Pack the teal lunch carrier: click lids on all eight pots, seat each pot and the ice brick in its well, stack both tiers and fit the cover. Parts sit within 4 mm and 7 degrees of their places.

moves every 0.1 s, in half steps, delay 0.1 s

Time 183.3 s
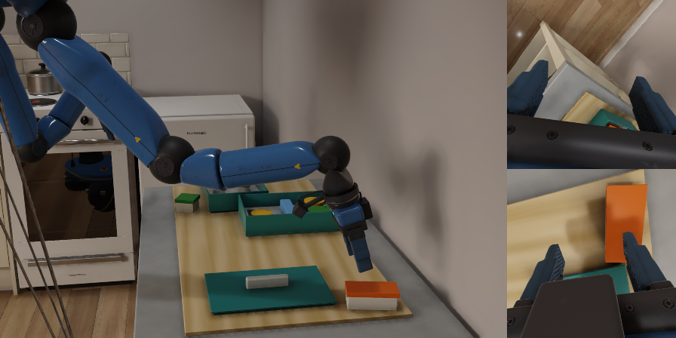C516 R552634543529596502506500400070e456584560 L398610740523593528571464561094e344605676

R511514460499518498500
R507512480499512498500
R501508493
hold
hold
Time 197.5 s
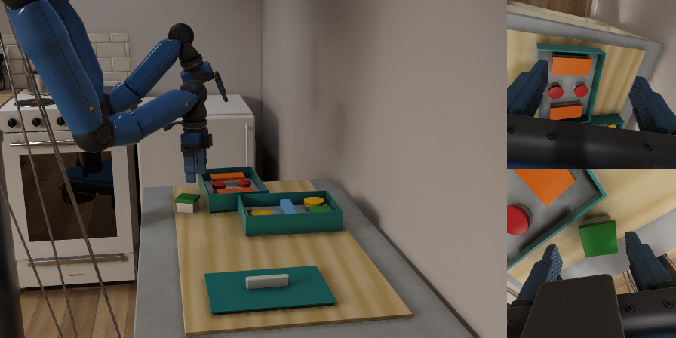C516 R458628674500600500474500403076e404582617 L466591735534593512592464517094e387586707

R475528493
R479540496
R486540497
R493528499
R497514499
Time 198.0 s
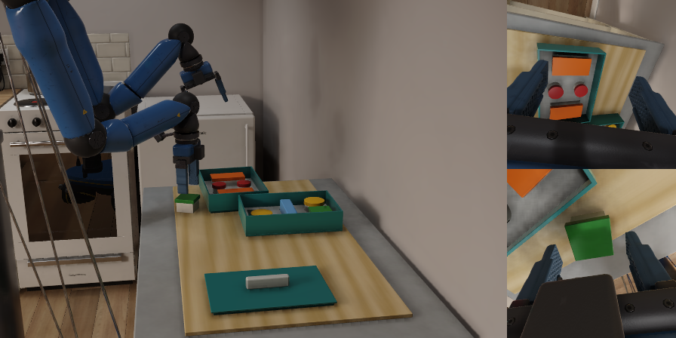C516 R453637673500600499474499403076e399584614 L466591735534593512592464517094e387586707

R500504500
hold
hold
R497512503
R494526507
R495528504
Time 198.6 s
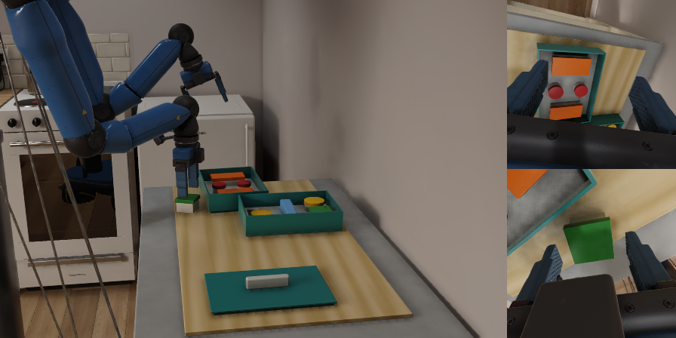C516 R452639673500600500474500403076e399584614 L466591735534593512592464517094e387586707

R498524501502502499460
R500516500502502499460
R500510500500500500460
hold
hold
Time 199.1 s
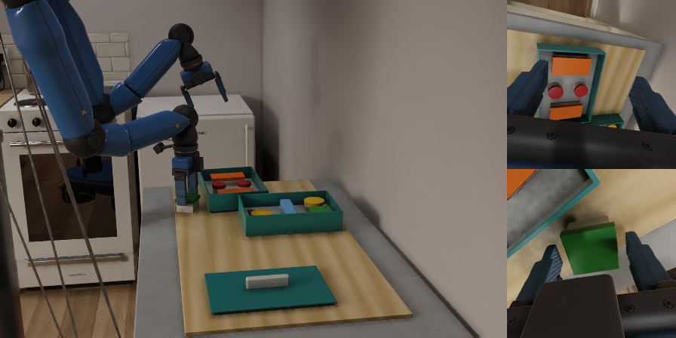C516 R452645674500600500473500404076e399584614 L466591735534593512592464517094e387586707

R500498500500500500460
R499498498500500500490
R499500498500500500490
R500500500500500500490
hold
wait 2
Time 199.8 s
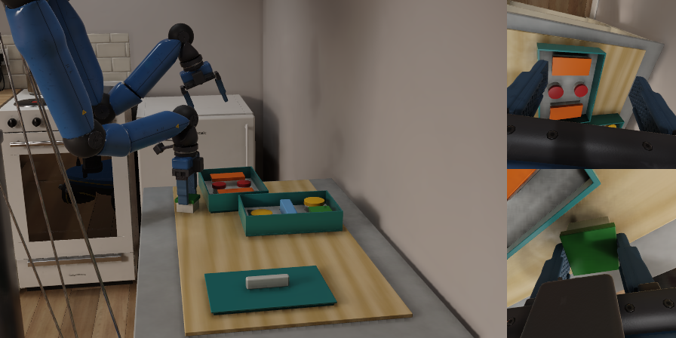C516 R452645674500600500473500404055e399584614 L466591735534593512592464517094e387586707

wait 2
R500488500500502500500
R500474500500506500500
R502458499500514500500
R503446497500522500500
R509436496500530500500
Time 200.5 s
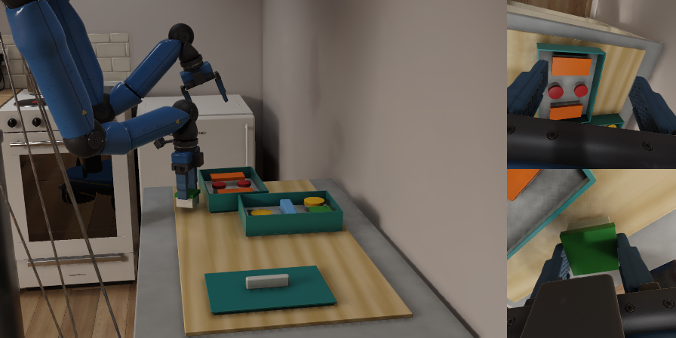C516 R452640673500600500468500405055e399584614 L466591735534593512592464517094e387586707

R515432494500534500500
R528442490500532500500
R541458484498530501500
R554478479498532501500
R566492476500534500500
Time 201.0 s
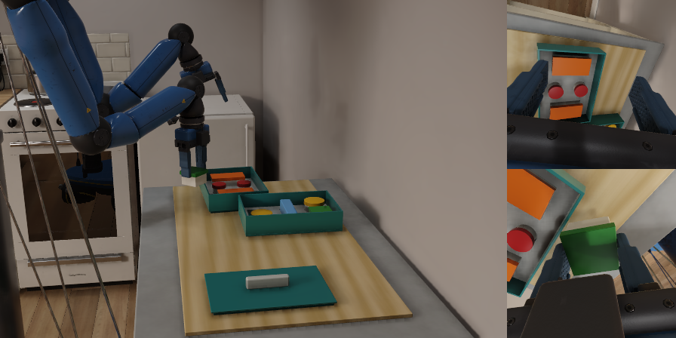C516 R458624671500600500441500419055e403583616 L466591735534593512592464517094e387586707

R569500473500534500500
R569500473500534500500
R569498473500536500500
R569498473499536498500
R569498473499534498500
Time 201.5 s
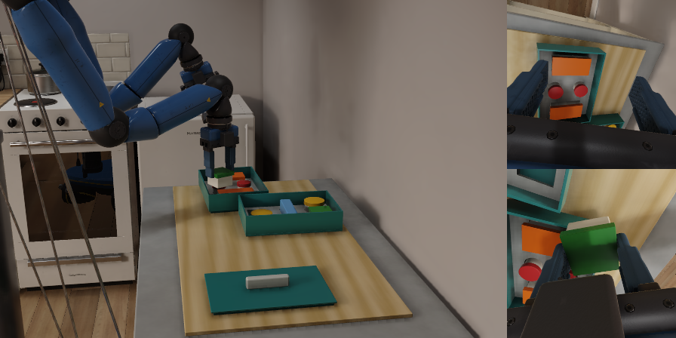C516 R477624663499600500418499443055e414578617 L466591735534593512592464517094e387586707

R567498473501534497500
R567502473501534497500
R563508475500534500500
R549520481500530500500
R532530488499524498500
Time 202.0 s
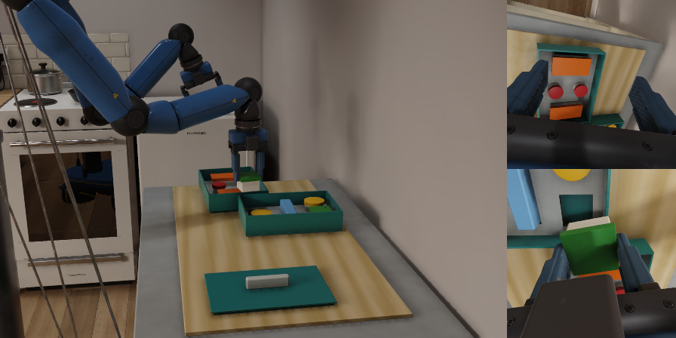C516 R496625656499600500403499474055e426572618 L466591735534593512592464517094e387586707

R515528494499516498500
R504518498502510499500
R500508500500506500500
hold
hold
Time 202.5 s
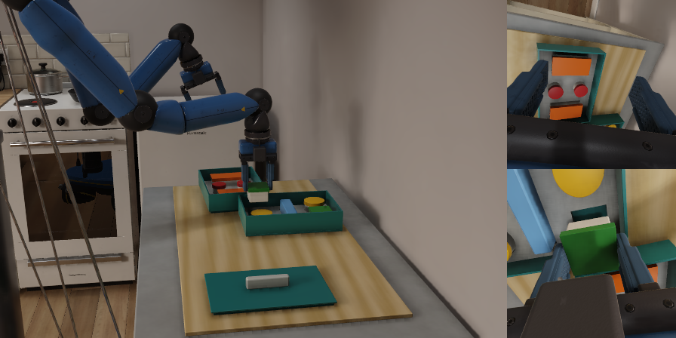C516 R501631654500600500401500488055e430569618 L466591735534593512592464517094e387586707

R497500499
R497502499
R497512499
R497524499500498500500
R499536498
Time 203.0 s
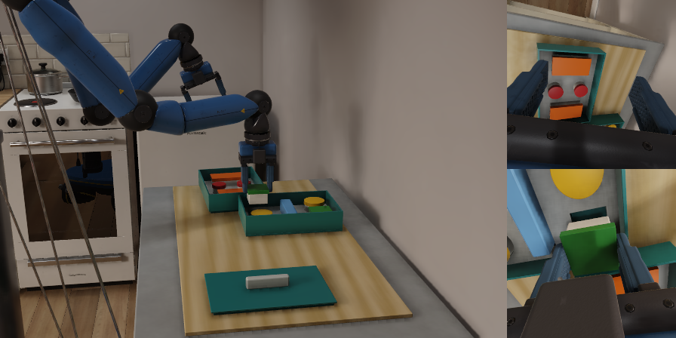C516 R500633654500600499401499488055e430570618 L466591735534593512592464517094e387586707

R500542500
R500534500
R498524501
R500518500
R500516500502500499510
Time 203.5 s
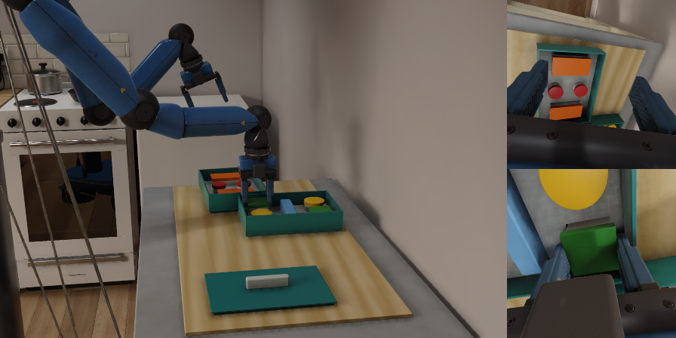C516 R500643654500600499401500488055e431569618 L466591735534593512592464517094e387586707

R500506500502500499507
R497500499
hold
hold
hold
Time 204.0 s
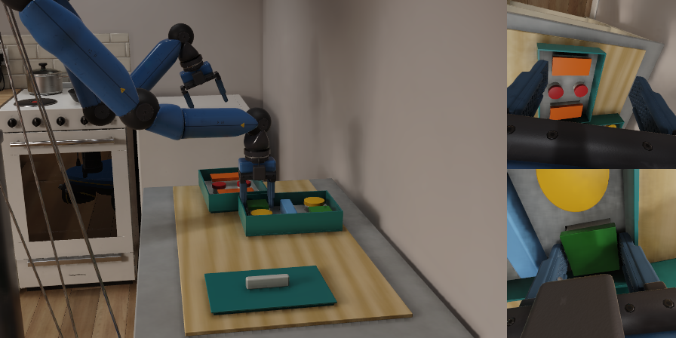C516 R500644654500600500401500488062e431569618 L466591735534593512592464517094e387586707

hold
hold
hold
hold
R500486500 L507500497499500498460
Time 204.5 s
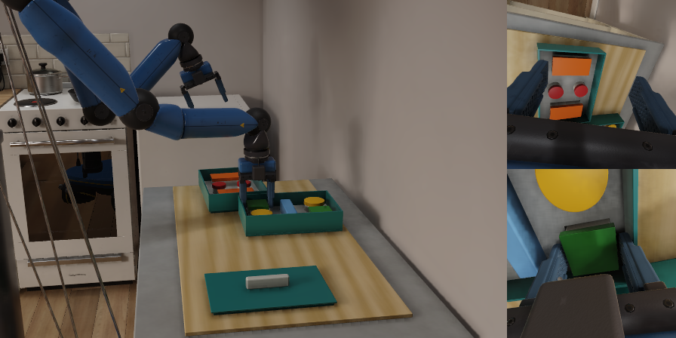C516 R500644654500600500401500488062e431569618 L466591735534593512592464517094e387586707

R500470500 L517500495497500497460
R496458502496500500500 L538502486490502502460
R491454504491498499460 L557508480483504507460
R476464515487498499460 L570518476478504509460
R457476527481498497460 L575530477477504512460
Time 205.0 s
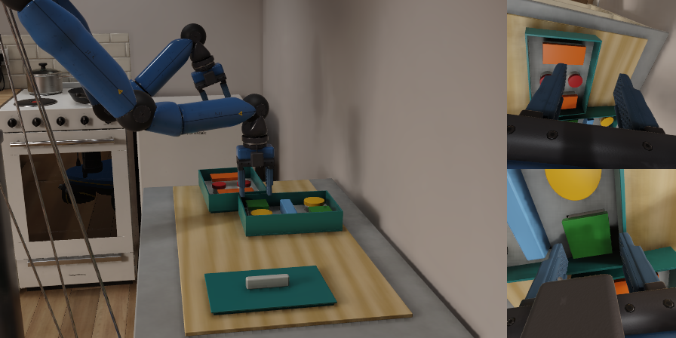C516 R499634655501600496401500487062e429570619 L476592731531595503593469518048e394584709

R436484538477496497460 L570544476475504513472
R419488546472496497471 L564556477475504513500
R412492549470496496500 L553568482475504513500
R414496548472496495500 L540578487474504511500
R425500543474498496500 L528586490473502509500
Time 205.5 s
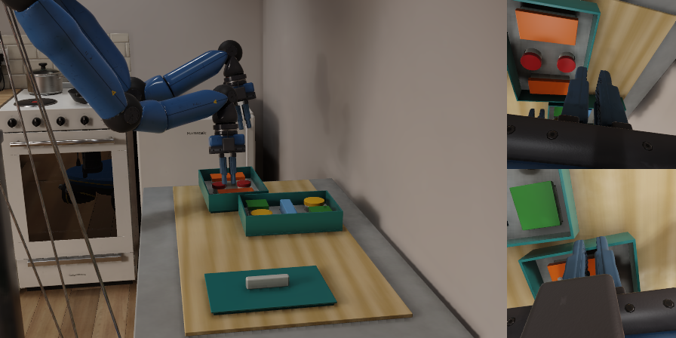C516 R479630667505596472401501483013e419572627 L494608725518596479597486520013e410576713

R437500536477498497500 L521586493475502508500
R456502525484498498500 L512578497480504509500
R474506516491498499500 L506564498483502507500
R487504506 L502546499488500503500
L500528500492500501500
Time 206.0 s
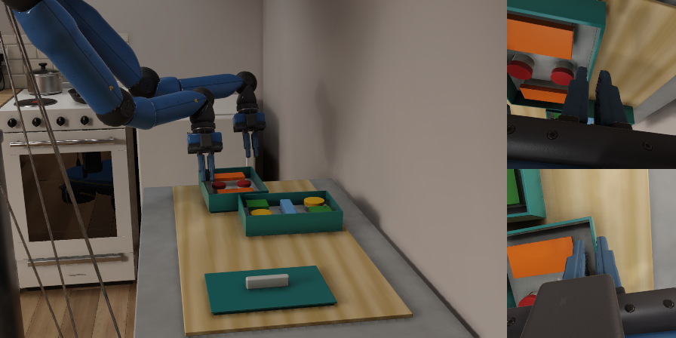C516 R466631674509590457402500481013e413571636 L498629723509591459598499519013e418569719

L500512500
L500502500
hold
hold
R499512503 L503508503
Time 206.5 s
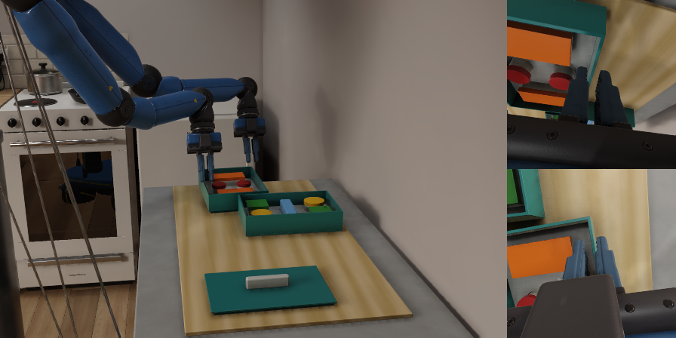C516 R466631674508590457402500481013e413571636 L498631723508590457598500519013e419568720

R499526503 L504516505
R499530503 L502520504
R501528502 L501524502
R500524500500500500500 L500522500
R499520498 L500520500
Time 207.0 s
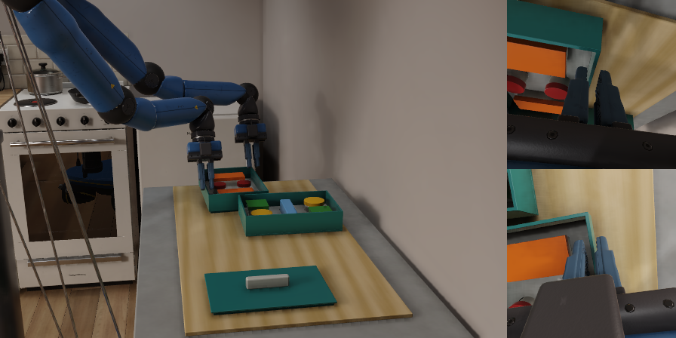C516 R466638675508590457402500481013e414569637 L499637724508590457598500519013e421566721

R497512499 L499518498
R500504500 L499516498
R500502500 L500512500
R500504500 L500506500
hold
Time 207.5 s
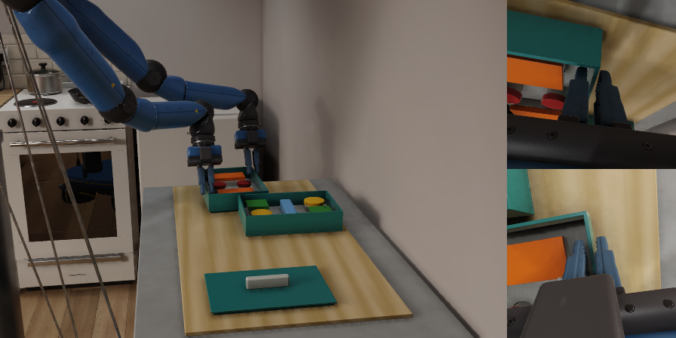C516 R466641674508590457402500481013e414569638 L499641724508590457598500519013e423564722

hold
R500498500500500500487 L500500500501500502487
hold
R500500500
hold
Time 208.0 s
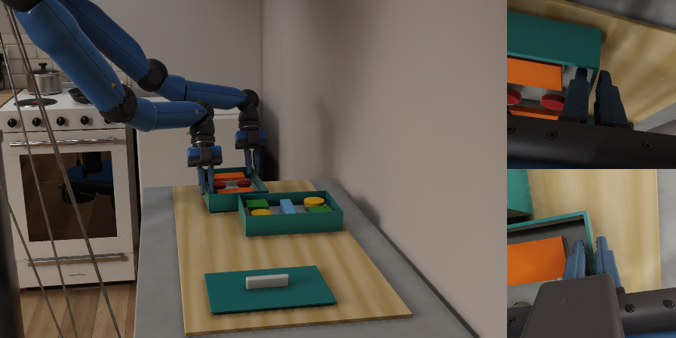C516 R466641675508590457402500481013e414569638 L499641724508590457598501519013e423564722

hold
hold
hold
hold
R500488500 L500488500500500500500
R500474500 L500474500
